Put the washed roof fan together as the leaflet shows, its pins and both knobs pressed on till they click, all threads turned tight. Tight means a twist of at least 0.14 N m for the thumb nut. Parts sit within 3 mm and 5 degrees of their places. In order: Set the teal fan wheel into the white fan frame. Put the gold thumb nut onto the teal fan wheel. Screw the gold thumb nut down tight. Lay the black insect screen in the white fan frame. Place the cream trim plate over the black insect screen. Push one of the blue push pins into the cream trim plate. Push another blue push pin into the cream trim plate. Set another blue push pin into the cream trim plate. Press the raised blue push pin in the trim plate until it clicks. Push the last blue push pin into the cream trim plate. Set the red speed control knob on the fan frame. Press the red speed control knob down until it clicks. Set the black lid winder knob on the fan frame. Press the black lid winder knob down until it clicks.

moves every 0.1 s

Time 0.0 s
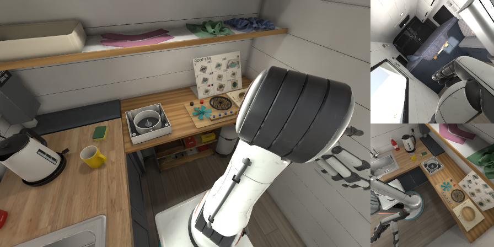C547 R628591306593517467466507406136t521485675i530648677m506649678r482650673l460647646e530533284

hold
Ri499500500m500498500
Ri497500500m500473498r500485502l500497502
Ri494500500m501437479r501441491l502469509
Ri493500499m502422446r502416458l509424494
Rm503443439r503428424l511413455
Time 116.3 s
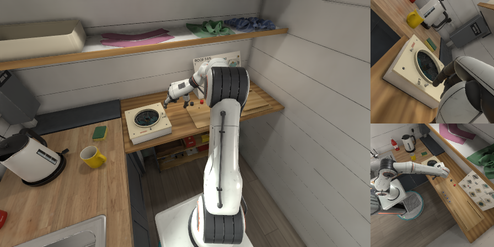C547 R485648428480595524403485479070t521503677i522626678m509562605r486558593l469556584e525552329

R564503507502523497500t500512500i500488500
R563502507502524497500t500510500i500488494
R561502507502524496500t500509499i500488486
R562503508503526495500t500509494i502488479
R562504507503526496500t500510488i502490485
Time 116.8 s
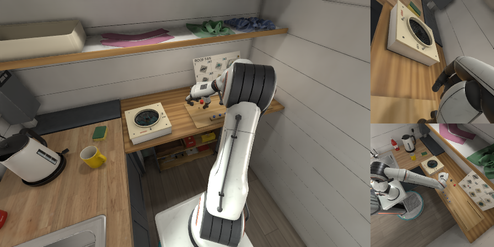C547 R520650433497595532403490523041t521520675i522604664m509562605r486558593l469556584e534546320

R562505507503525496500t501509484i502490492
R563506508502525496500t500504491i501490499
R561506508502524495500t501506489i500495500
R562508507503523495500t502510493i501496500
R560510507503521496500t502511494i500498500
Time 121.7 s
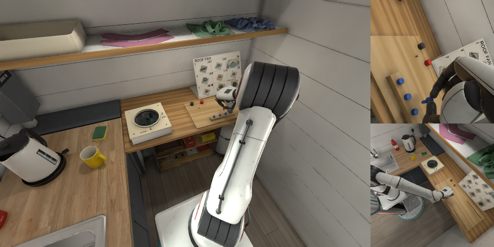C547 R559655435525591532432493573000t524549654i526580656m509561592r486558582l469558574e538542312

R441487479499488500500
R441488479499488501500m500502498r500502498l500501499
R441490479499487501500
R440491478499486501500
R440493478499486501500
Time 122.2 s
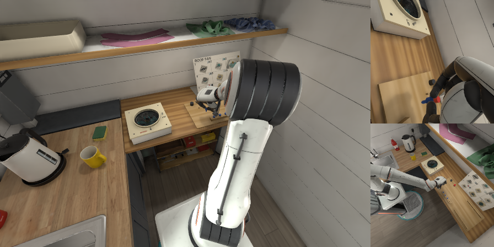C547 R527649424518591536417495556001t524549654i526580656m509564589r486560580l469560572e528536300

R441494479499487501500
R441496479499487502500
R440497478499487502500
R440498478499488501500
R442500479500489501500
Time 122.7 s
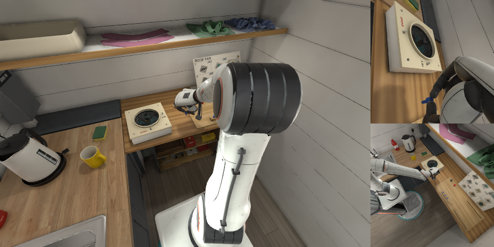C547 R495647413510592539407495535001t524549654i526580656m509564589r486560580l469560572e522534293

R443504480500490502500
R445508480499491502500
R457512484499493501500
R472515489500496501500
R486513494500498501500
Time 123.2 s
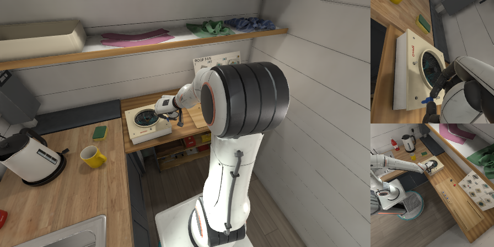C547 R470652404504592539403495523001t524549654i526580656m509564589r486560580l469560572e518534293

hold
R500501500
hold
hold
hold
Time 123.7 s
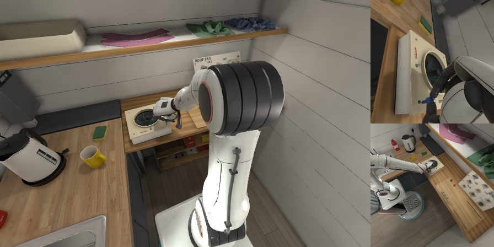C547 R469654403503592539403494522001t524549654i526580656m509564589r486560580l469560572e518534294

hold
R502499500
hold
hold
hold
R500501499500500502500
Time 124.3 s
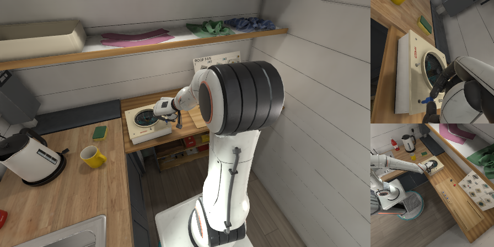C547 R469654404503592539403494522001t524549654i526580656m509564589r486560580l469560572e518534295

R500503499499500504500
R500505500498500506500
R500504500499500505500
R500505499
R501505499500500501500
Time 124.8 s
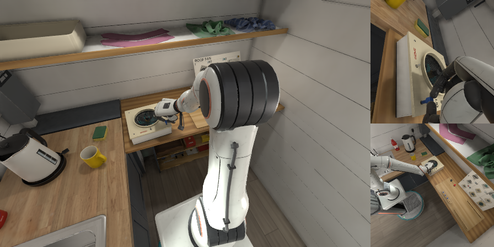C547 R468657403497593538403488522001t524549654i526580656m509564589r486560580l469560572e518535298

R501505499
R501504499
R500505499
R500505499
R500504499t503510496r499501499
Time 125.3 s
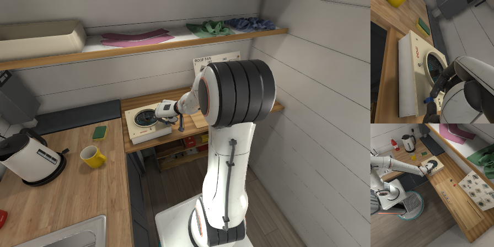C547 R468659404496593538403487522001t523549654i526580656m509564589r486560580l469560572e518536300

R501502499
hold
hold
R500502499t503512495i502489494m500500501r500501500
R500503499t504516492i503485491
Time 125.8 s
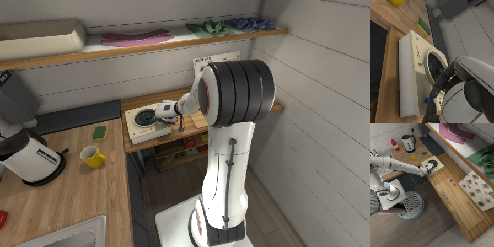C547 R468660404496593538403487522001t524549654i526580656m509564589r485561579l469560572e518536300

R500505499t504517492i503484491
R500507499t504518492i503483491
R500512499m500500499
R500517498
R500518498
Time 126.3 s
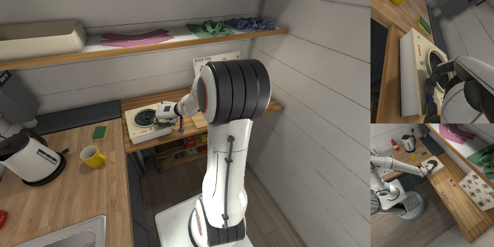C547 R468662404496592538403487522000t522549654i538577655m509564589r486561579l469560572e517537302

R501522497t504518492i491489494
R501522497
R501519498
R501508501i500484494
R501498501
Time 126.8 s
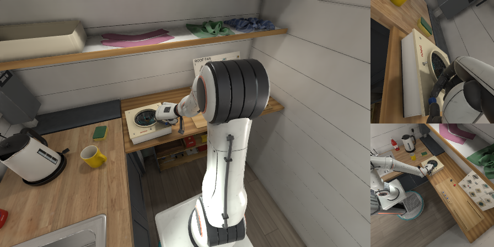C547 R468663404496593537403487522001t517550653i526580654m509564589r486561579l469560572e517537303

R501496501
hold
hold
R500498500t504514494i502487493
R500497500t501505498i501495498
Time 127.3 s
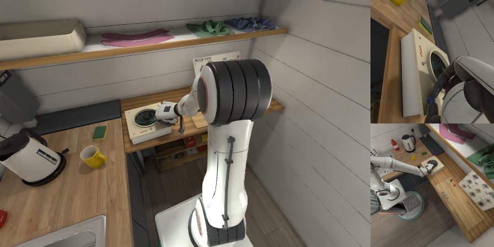C547 R468662403496593537403488522001t520550654i526580656m509564589r486561579l469560572e518536301

Rt500499500i500501500
R501495500t500499500
R502487500t500498499i500502499
R505480501500501500500t500498499i500502499
R518477505500503500500t501494500i499507500m500499504r500499502l500499502
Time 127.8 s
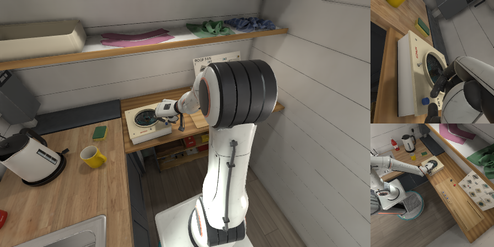C547 R469657404497592538403487522005t520547653i526582656m509564589r486561579l469560572e518535298

R533479511500505500500t503494501i499509500m500499508r500500505l501497507
R547484516499507499500t503496501m500499508r500499507l501498505
R555490519499509499500t503499501m500500509r501495507l501498507
R559494520500511498500i500501501m499500508r500496506l500500504
R559497519500512498500m499499507r500498505l500500502
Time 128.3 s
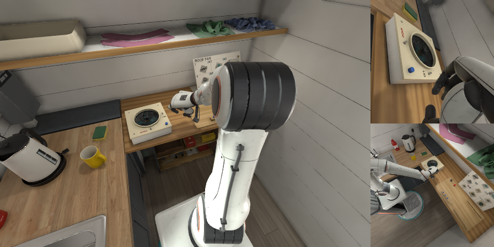C547 R491650412501593538407488534014t524542654i525591656m509563599r486558588l469557580e523535296

R560499519500513498500m500500503r500500503l500500502
R560501520500513498500m500500502r500500503
R560503520500513497500r500500503
R559505520500514497500l501499502
R558507520500514497500m500500501
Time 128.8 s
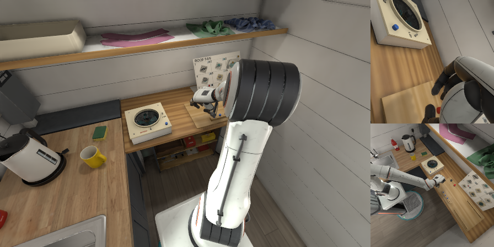C547 R526650424513593535418491557013t524542655i525591657m509562605r486557594l469557583e529537302

R559508520500513497500
R558510519500512497500
R557512519501511498500
R555517518501510498500
R547520516501508498500
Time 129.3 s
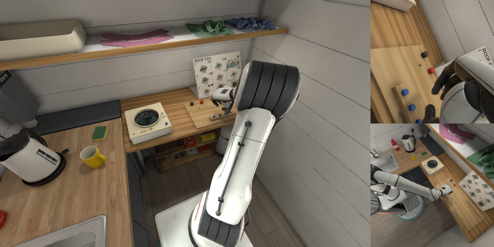C547 R558656434522593530432493573013t524542655i525591657m509562605r486557594l470556584e538543313

R534520511501506498500
R518517506501504498500
R506510502
R500504500
hold
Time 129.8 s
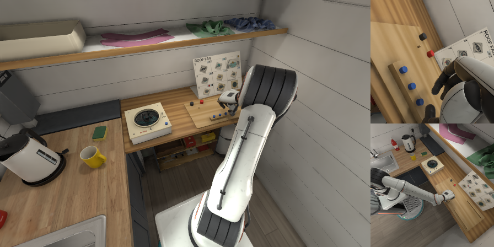C547 R568664438526592529436494577013t524542655i525591657m509562605r486557594l470556584e543547318

R499499499
hold
hold
R499499499
R498499498
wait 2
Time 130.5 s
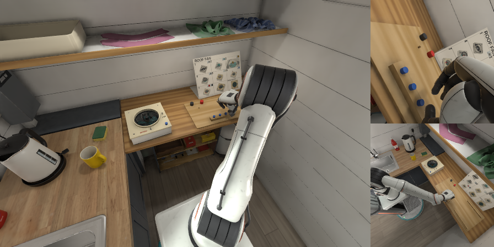C547 R568664438526592529436494577013t524542655i525591657m509562605r486557594l470556584e542547318

hold
R501508500t500502500i500498500
R502516501t500504499i500496498m500500499r500501499
R502518500t500502500i500498500m500500501r500501500
R501514499t501503499i501496498m500500499r500500499l501500499
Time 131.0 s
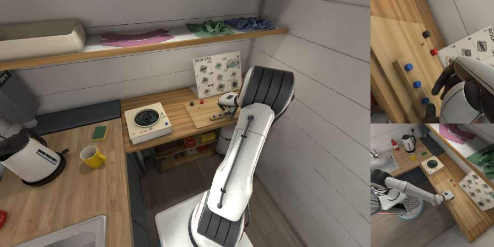C547 R568670438526592529436494577009t524545654i525589656m509562605r486557594l470556584e544549321

R500507499t500499501i500500501m500500501r500500501l501500501
hold
Ri499502501
R499499498t500499500
Rr500500499
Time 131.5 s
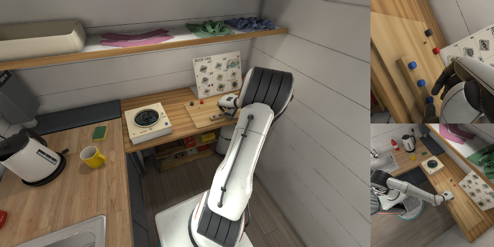C547 R568672438526592529436494577010t524544655i525589657m509562606r486557595l470556585e544550322

Rt500504500i500497500
Rt500506500i501495500
Rt500505500i501495500
Rt500503500i501494500
Rt500497500i500495500
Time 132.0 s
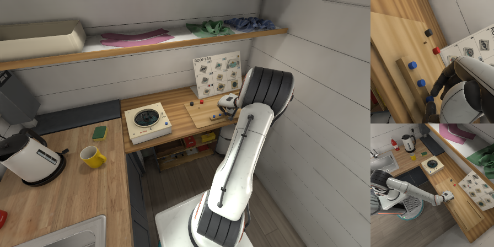C547 R568672438526592529436494577002t524549655i526584657m509562605r486557594l470556585e544550322

Ri500498500
Rt500502498i500497498m500500499r500500499l500500499
Rt501508497i501494496m500500495r500500496l500500496
R500497499t501513495i502490494
R499488499t501511496m500500495r500500496l501501496
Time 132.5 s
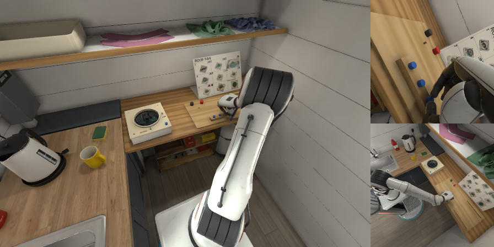C547 R568671438526592529436494577000t524550654i526581656m509562601r486557590l470556581e544550322

R497478499500499500500m500500495r500500496l501501496
R487474495500498500500i501491496r500500496
R474475490500496500500m500500496r500501496l500501497
R459479484500494500500m500500496r499501496l500501497
R450481480499492500500
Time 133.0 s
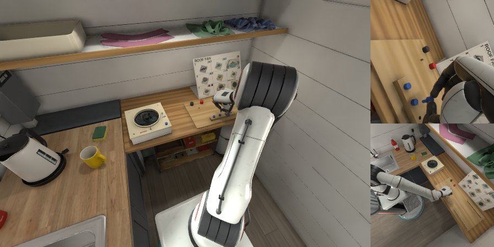C547 R555659434524592531431493572000t524550654i526581656m509562594r486558584l470558576e538543314

R444484478499491500500t502509496m500500496r499501496l500501497
R443486478500490500500
R442489478500489500500m500501497r500501497l500501497
R443490478499488501500m500502498r500502498
R442491478499486501500
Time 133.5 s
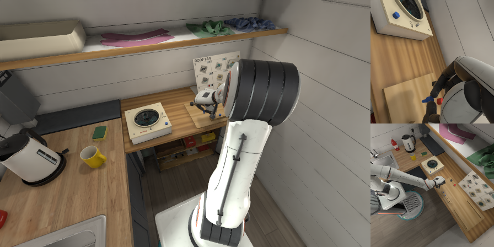C547 R525652422518592536418494557001t524550654i526581656m509563590r486559580l469559572e528536301

R442492478499486501500
R441493478499486501500m500500499r499502499
R443494478499486501500
R443494478499486502500
R442495478499486502500
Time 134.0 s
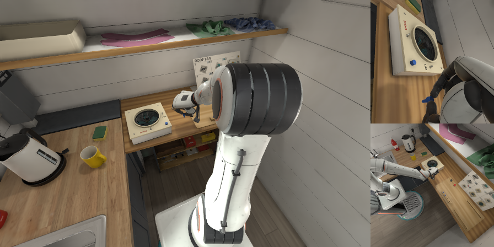C547 R493649410509592539406495535001t524550654i526581656m509564589r485561579l469559572e523534293

R443496479500486501500
R442497478500486501500
R442497478499486501500
R443498479499486502500
R443499479499487502500
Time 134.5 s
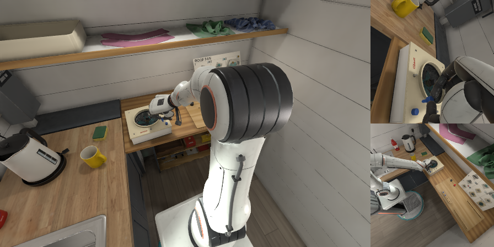C547 R461648399499592539401495510001t524550654i526581656m509564589r485561579l469559572e518533291

R443500478500488501500
R442501478500489501500
R442503478499490502500
R445507480499491502500
R451510482500492502500
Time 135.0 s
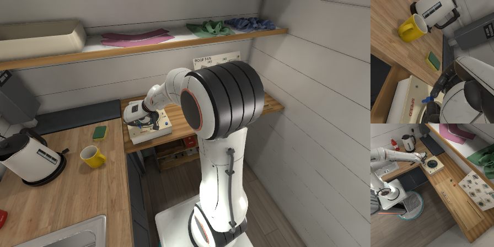C547 R431650387492592538400495492001t524550654i526581656m509564589r485561579l469559572e512535294

R465512486500494502500
R480513492
R492508497500498501500
R499503499
hold
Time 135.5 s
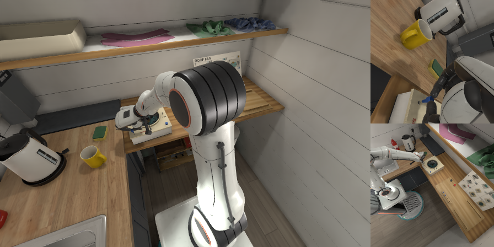C547 R423655384490592538401495487001t524550654i526581656m509564589r485561579l469559572e507537298

hold
hold
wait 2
R502499500
hold
hold
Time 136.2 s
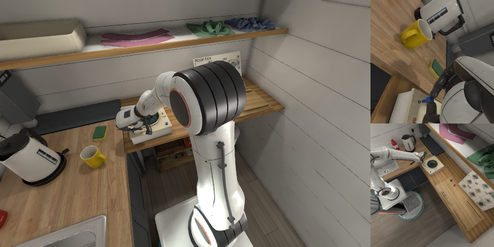C547 R423655384490592538401494487001t524550654i526581656m509564589r485561579l469559572e507537298

hold
R502500499499500501500
R502502500498500502500
R503504500497500502500
R502505500
R501505499
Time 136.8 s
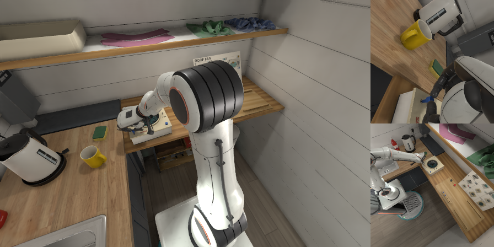C547 R423657384488593534401492487001t524550654i526581656m509564589r485561579l469559572e507537300

R501505499
R501505499
R501504499
R501506499
Rt502510496i501492497
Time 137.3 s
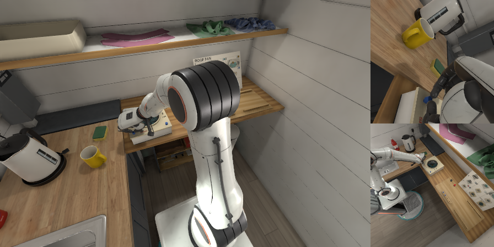C547 R423659384488593535401492487000t524551654i526580655m509564589r485561579l469559572e506538301

hold
hold
hold
R501505499t503512495i502490496
R501507498t503516492i503486493m500500501
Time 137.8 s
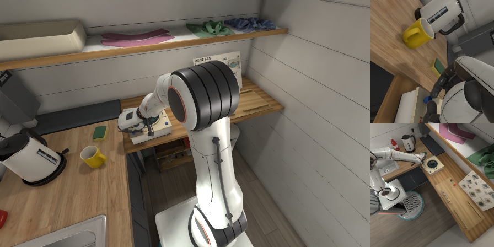C547 R423659384488593535401491487000t524551654i526580656m509564589r485561579l469559572e505538301

R502509498t503517492i503485493
R502511498
R502517498t504517492
R502519498t503517492i502483491m500500499
R502524498
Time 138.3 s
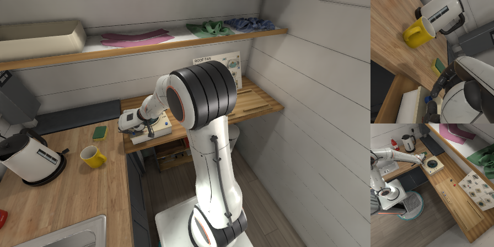C547 R422661385487593535401491488000t523551653i526580655m509564590r485561579l469559572e504539303

R502528498
R502528497
R502521497
R502510497
R503500497
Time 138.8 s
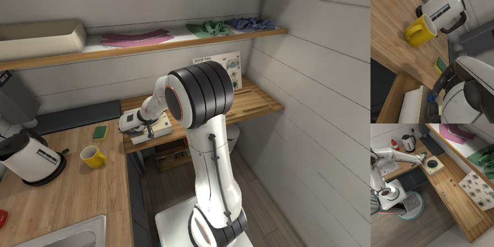C547 R422663385488593534401492488000t521551652i526580654m509564589r485561579l469559572e504539303

R503499497
R502500498
R502501498
hold
Rt504513494i503488494
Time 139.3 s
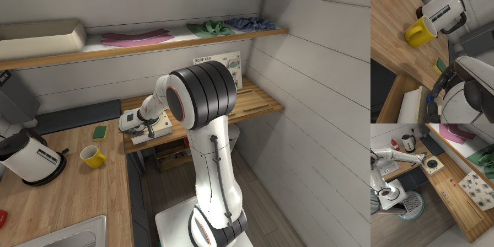C547 R423662384488593534401492487000t521551654i526580655m509564589r485561579l469559572e505538302

R501501499t501505498i501496498
R501500499t500499500i499500500
Rt500499500i499501500
R501498499t500498500i499501500
R502490500t501498500i500502500
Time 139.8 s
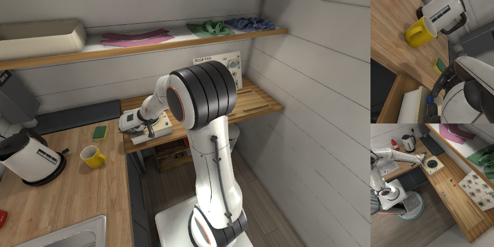C547 R423662384488593534401492487003t521548654i526582656m509564589r485561579l469559572e505538302

R505482501500501500500t501494500i499506500m500499503r500499502l500499502
R517478506500503500500t502494500i499509500m500499508
R531480510500505500500i499507501m500497510r500497508l501497507
R545484516500507500500t502498501m500498510r500498505l501499504
R554488519500508500500m500500508r501496506l501498508
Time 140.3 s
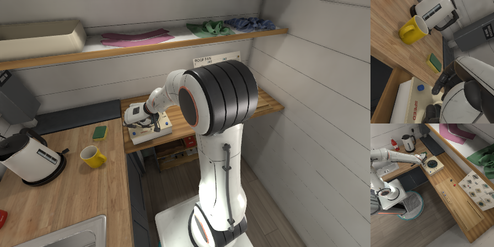C547 R435652389490593536401491494012t523542654i525591656m509561599r485558586l469557578e512535296

R558492521500510499500m500501506r500499507l501499506
R558495521500511499500
R559497521500512499500r500501505
R558499521500513498500l501500501
R558499521500514498500
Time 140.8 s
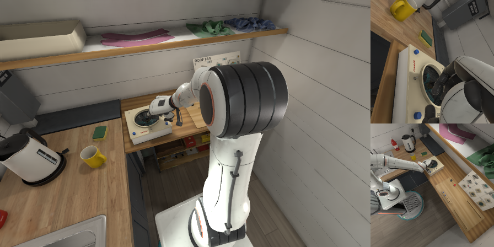C547 R466649400497593537401491514013t524542655i525591657m509562605r486557593l470556584e519534293

R559500521500514498500
R558501520501514498500
R559502521501515498500
R558503521500515498500
R558504521500515498500
